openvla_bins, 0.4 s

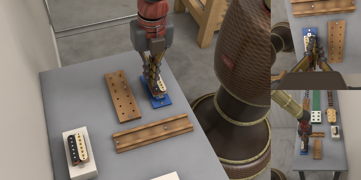R 41 -35 734, 2 64 77, -96 22 -16, 0. Camera 644, 0 -60 -80

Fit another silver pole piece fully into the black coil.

81 135 138 137 147 157 25
